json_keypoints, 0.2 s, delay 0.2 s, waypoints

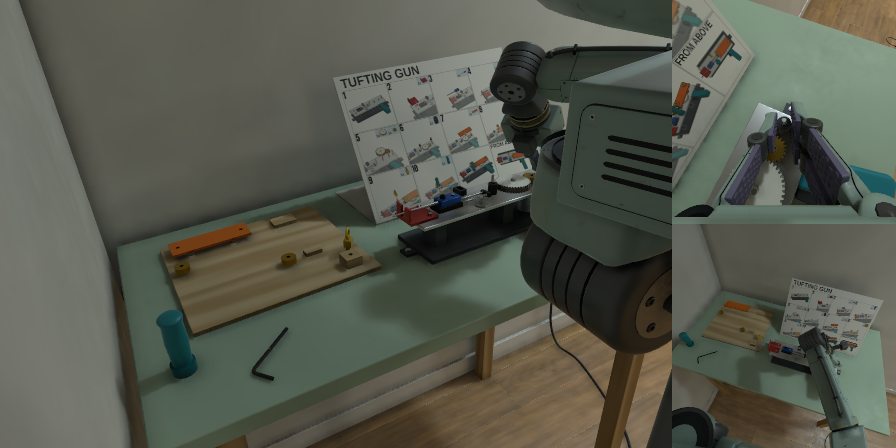R 561 -413 100, 14 -60 -79, -97 -23 0, 15. Base. Camera 58 382 457, 75 -48 -46, -58 -81 -9
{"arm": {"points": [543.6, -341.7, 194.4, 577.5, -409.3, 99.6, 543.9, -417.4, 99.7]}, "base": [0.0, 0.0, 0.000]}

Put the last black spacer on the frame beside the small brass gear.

{"arm": {"points": [543.5, -341.7, 193.6, 582.0, -408.1, 98.8, 539.4, -418.4, 98.9]}, "base": [0.4, 0.1, 0.000]}
